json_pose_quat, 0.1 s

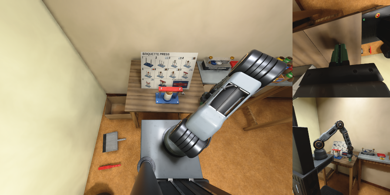R 341 -281 858, -1 0 -100, -100 10 1, 3. Base. Head 0 62. Camera 5 165 1593, 47 0 -88, 0 -100 0
{"arm": {"position": [0.341, -0.281, 0.858], "rotation": [0.002, 0.672, -0.741, -0.002], "gripper": 0.003}, "base": [0.000, 0.000, 0.000], "head": [0.000, 1.080]}

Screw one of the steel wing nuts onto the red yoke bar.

{"arm": {"position": [0.342, -0.275, 0.900], "rotation": [0.002, 0.678, -0.735, -0.002], "gripper": 0.000}, "head": [-0.001, 1.078]}
